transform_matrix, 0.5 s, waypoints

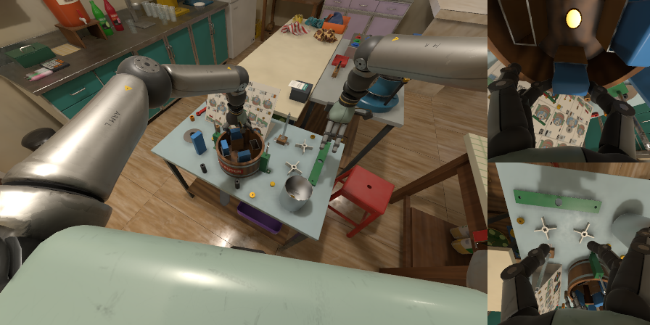R 655 -270 244, 1 0 -100, -98 19 -1, 60, tips 0 -40 145, 23 101 131, 0 38 146, -23 101 131. L 706 131 147, 19 6 -98, -40 92 -2, 49, tips 0 37 145, 23 -79 145, 0 -30 146, -23 -77 145. Base. Camera 128 9 736, 55 8 -83, 14 -99 0
right matrix: -0.185 -0.983 0.006 0.655 -0.983 0.185 0.002 -0.270 -0.003 -0.006 -1.000 0.244; gripper: 0.060; thumb: 0.000 -0.040 0.145; index: 0.023 0.101 0.131; middle: 0.000 0.038 0.146; ring: -0.023 0.101 0.131
left matrix: -0.897 -0.401 0.188 0.706 -0.396 0.916 0.064 0.131 -0.198 -0.017 -0.980 0.147; gripper: 0.049; thumb: 0.000 0.037 0.145; index: 0.023 -0.079 0.145; middle: 0.000 -0.030 0.146; ring: -0.023 -0.077 0.145
base: 0.000 0.000 0.000

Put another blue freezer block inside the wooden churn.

right matrix: -0.185 -0.983 0.006 0.655 -0.983 0.185 0.001 -0.270 -0.002 -0.006 -1.000 0.244; thumb: 0.000 -0.041 0.145; index: 0.023 0.103 0.129; middle: 0.000 0.039 0.146; ring: -0.023 0.103 0.128
left matrix: -0.902 -0.389 0.188 0.707 -0.385 0.921 0.056 0.132 -0.195 -0.022 -0.981 0.147; gripper: 0.055; thumb: 0.000 0.039 0.145; index: 0.023 -0.080 0.144; middle: 0.000 -0.034 0.146; ring: -0.023 -0.079 0.144
